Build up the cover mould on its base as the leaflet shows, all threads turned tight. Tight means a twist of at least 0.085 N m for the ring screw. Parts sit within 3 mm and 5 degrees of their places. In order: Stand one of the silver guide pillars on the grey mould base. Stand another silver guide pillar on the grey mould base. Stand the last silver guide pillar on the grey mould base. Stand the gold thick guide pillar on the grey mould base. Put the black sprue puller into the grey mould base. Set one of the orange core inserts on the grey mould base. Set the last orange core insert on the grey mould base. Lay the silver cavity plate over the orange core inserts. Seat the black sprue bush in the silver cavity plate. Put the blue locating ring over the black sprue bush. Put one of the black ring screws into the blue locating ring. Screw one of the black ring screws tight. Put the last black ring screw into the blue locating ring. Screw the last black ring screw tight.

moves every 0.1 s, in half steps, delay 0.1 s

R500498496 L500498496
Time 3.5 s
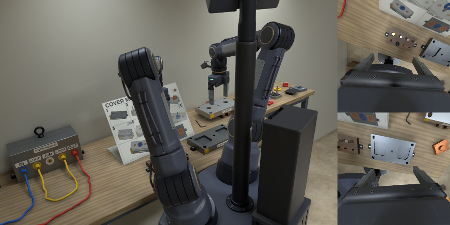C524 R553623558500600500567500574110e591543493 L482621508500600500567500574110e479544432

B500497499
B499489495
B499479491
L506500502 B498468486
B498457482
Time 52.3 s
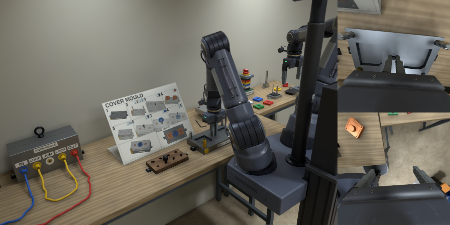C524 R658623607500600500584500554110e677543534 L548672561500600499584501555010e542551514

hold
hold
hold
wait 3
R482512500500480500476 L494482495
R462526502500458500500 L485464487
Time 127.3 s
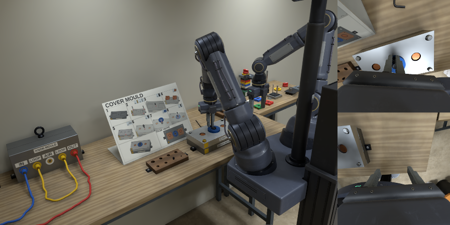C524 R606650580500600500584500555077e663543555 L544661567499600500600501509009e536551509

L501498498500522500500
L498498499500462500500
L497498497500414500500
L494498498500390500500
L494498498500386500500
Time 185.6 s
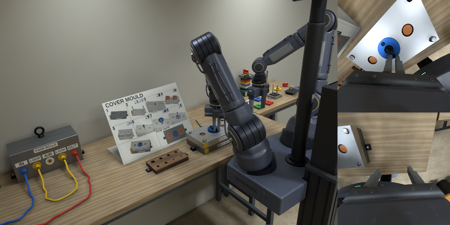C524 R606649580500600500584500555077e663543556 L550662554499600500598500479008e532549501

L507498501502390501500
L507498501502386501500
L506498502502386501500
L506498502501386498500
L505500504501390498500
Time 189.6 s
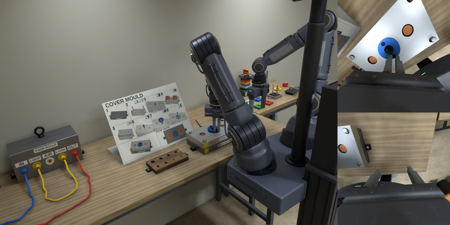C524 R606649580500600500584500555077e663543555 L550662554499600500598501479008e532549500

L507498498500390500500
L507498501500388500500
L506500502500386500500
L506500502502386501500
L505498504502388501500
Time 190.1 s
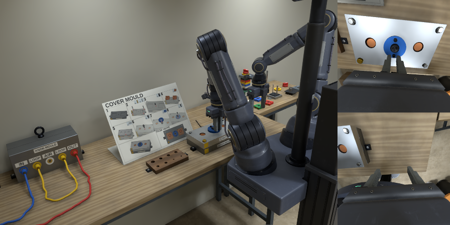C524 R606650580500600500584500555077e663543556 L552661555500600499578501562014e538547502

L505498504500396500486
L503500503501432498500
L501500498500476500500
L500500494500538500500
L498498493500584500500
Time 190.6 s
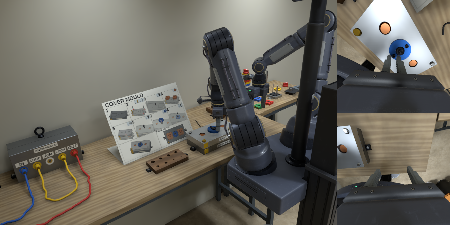C524 R606650580500600500584500555077e663543556 L552661556500600500521500598010e544546503

L497498492500610500500
L495498493500614500500
L494498495500616500500
L494498495500614500500
L494498498500612500500
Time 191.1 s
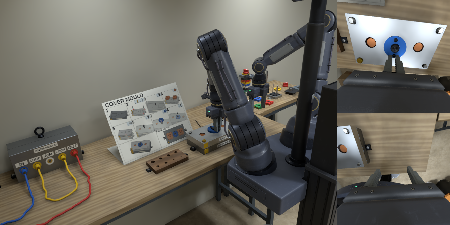C524 R606650580500600500584500555077e663543555 L551662554500600500589500546009e537547501

L496498499500602500500
L497498500500566500500
L500498500500528500500
L501498498
hold
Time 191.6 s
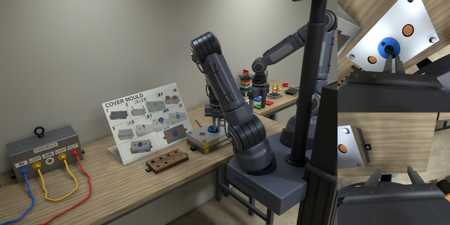C524 R606649580500600500584500555077e663543555 L550662554500600500598500479009e532549501

L501498498500500500510
L501498498500502500505
L501498498500496500500
L504498498500458500500
L507498498500414500500
L508498499502390501500e520492504
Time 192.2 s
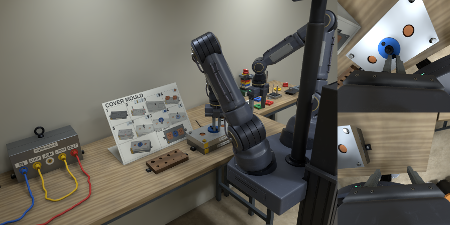C524 R606649580500600500584500555077e663543556 L550661554500600500599500488014e533549501

L507498501502388501500
L506500502500388500500
L506500502501384498500
L505500504502390501500
L503498503502398501486
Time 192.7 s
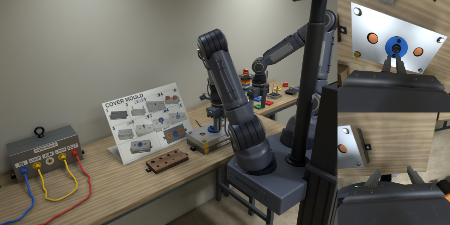C524 R606650580500600500584500555077e663543556 L552662555500600500564500577014e539547502

L503498503500432500500
L501498498500478500500
L498500496500536500500
L498500493500584500500
L495500493500610500500
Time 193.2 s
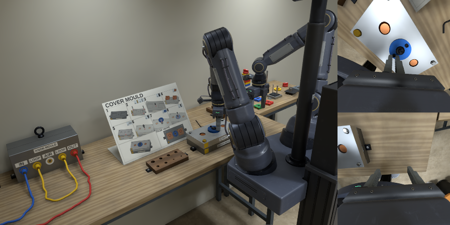C524 R606650580500600500584500555077e663543556 L552661556499600500529501596008e543546503

L495500493500614500500
L494500495500614500500
L493500496498616499500
L494500498498612499500
L496500499500604500510
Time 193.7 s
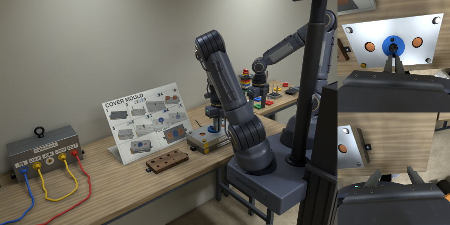C524 R606650580500600500584500555077e663543556 L551661554500600500596500528008e535548501

L497500500502568501507
L500500500500524500500
L503500500500460500500
L504498501500408500500
L507498501502382501500
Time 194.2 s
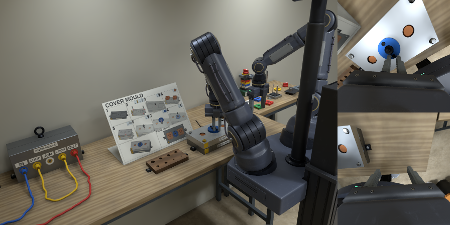C524 R606650580500600500584500555077e663543556 L550662554500600500599500489015e532549501

L506498502502376501500
L506498502502374501500
L504498501500382500486
L504500501500422500500
L503500500501474498500
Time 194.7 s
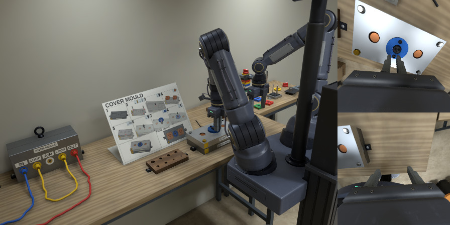C524 R606650580500600500584500555077e663543556 L552661555499600500558501581015e540546502

L500500497501534498500
L497498495500578500500
L497498495500602500500
L495500496500608500500
L495500496500608500500
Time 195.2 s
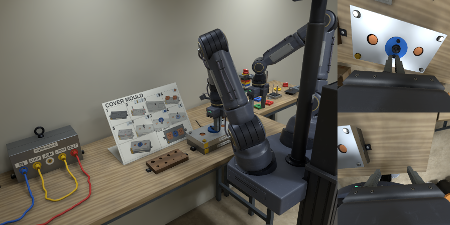C524 R606650580500600500584500555077e663543556 L551661555500600500580500560008e538547502

L496500499500600500510
L498500499500568500506
L500500500500524500500
L501500498500462500500e503500503
L504498498502414501500
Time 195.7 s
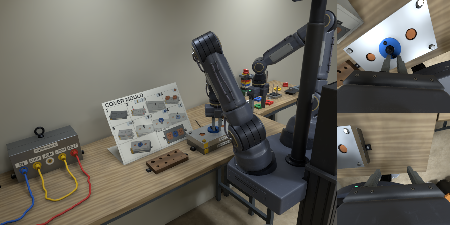C524 R606650580500600500584500555077e663543556 L551662555500600500600500497018e533549501

L506498500502390501500
L507498501500382500500
L504498501500382500500
L503500503500388500486
L502500501500426500500
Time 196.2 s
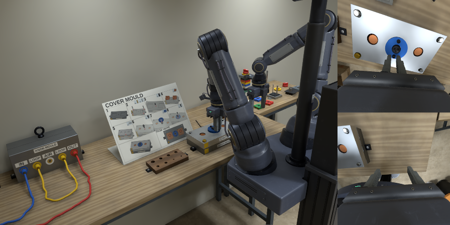C524 R606650580500600500584500555077e663543556 L551661555500600500565500576014e539547502

L501500498500474500500
L500500497500538500500
L500500494500588500500
L497500495500612500500
L497500495500616500500
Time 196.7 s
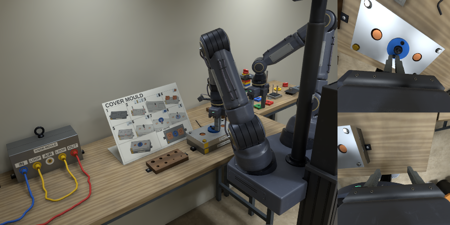C524 R606650580500600500584500555077e663543556 L551661555499600500562501578008e540546502

L495500496500614500500
L497500497500610500500
L497500497500572500500
L500500497500528500500
hold
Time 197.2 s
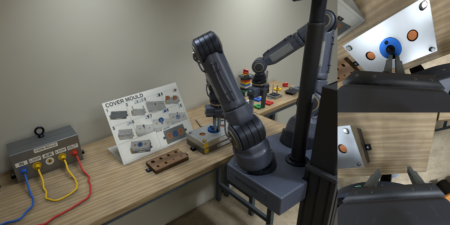C524 R606650580500600500584500555077e663543556 L550661555500600500600500499008e533548501

hold
L501500498500502500510
L501500498500502500506
hold
hold
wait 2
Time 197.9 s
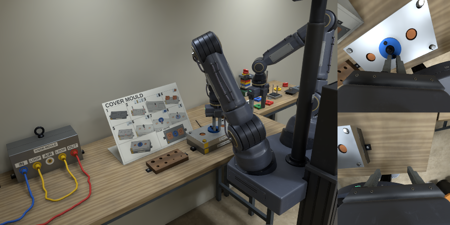C524 R606650580500600500584500555077e663543556 L550661555500600500600500496014e533549501

L501498498500492500500
L501498498500456500500
L503498500500416500500
L504498501500396500500
L506498502500390500500
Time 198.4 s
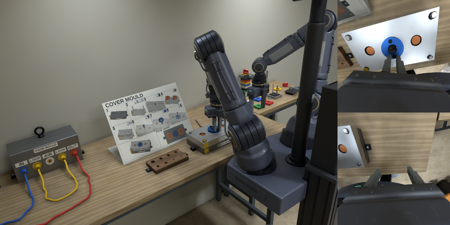C524 R606649580500600500584500555077e663543556 L551661555500600500594500534014e535548501

L504500501500388500500
L504500501502396501486e520496504
L503498500502434501500
L501498498500474500500
hold
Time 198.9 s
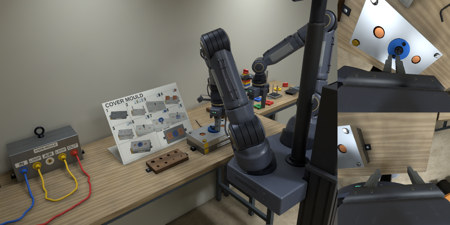C524 R606650580500600500584500555077e663543555 L552661556499600500542500591008e541546502

hold
hold
L500500497500540500500
L498500496500574500500
L498500496500564500500
hold
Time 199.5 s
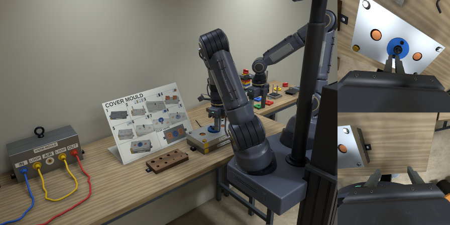C524 R606649580500600500584500555077e663543555 L551661555500600500563500578008e539547502

hold
hold
L500500497500542500500
L498500496500576500500
L498500499500562500500
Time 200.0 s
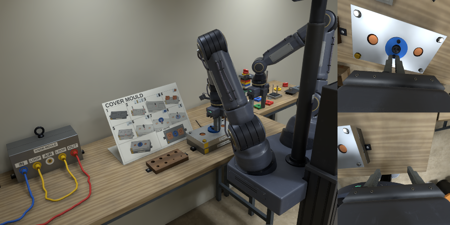C524 R606650580500600500584500555077e663543556 L551661555500600500578500563008e537547502

hold
L501500498
L501500498500502500500
hold
hold
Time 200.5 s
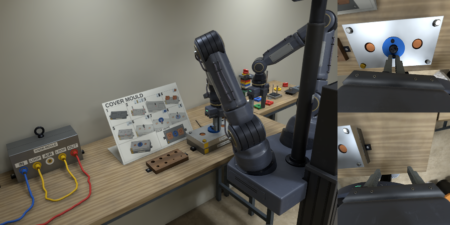C524 R606649580500600500584500555077e663543555 L551661555500600500592500539009e535548501

L501500498500500500512
hold
hold
hold
hold
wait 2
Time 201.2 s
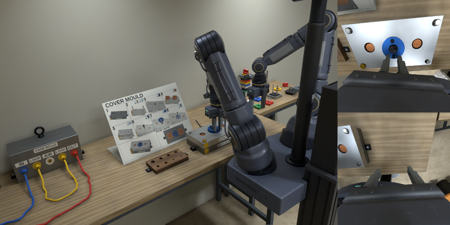C524 R606650580500600500584500555077e663543555 L551662555500600500592500539021e535548501

hold
L492478494
L481456489502498501540
L451444477502494501500
L424448466500488500500
L406452459498486499500
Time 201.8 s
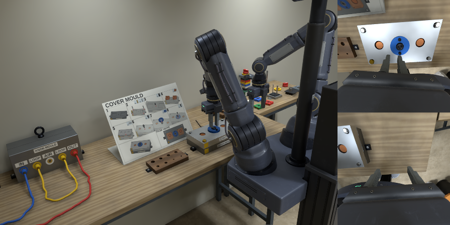C524 R606649580500600500584500555077e663543555 L544653552499600500591500542021e535546493

L401456455500484500500
L406458456500486500500
L412462459500488500500
L432470469500490500500
L454480477499492502500
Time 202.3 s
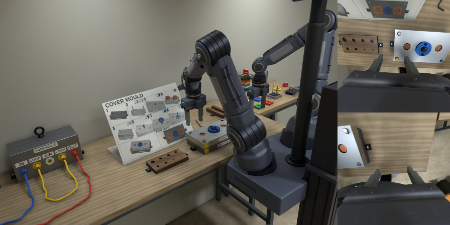C524 R606649580500600500584500555077e663543555 L520643542501600501585499552061e535544476

L481490489
L494496495
hold
hold
hold
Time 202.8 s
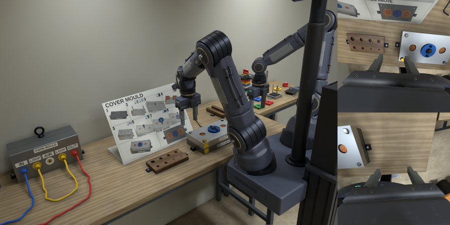C524 R606650580500600500584500555077e663543556 L516641540500600500584500555061e535544474

hold
hold
hold
hold
hold
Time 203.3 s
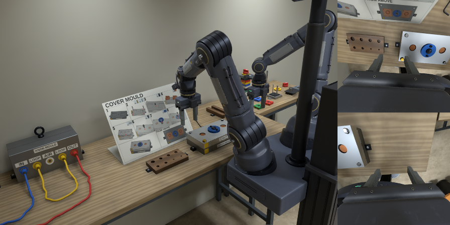C524 R606649580500600500584500555077e663543556 L516641540500600500584500554061e535544474

done
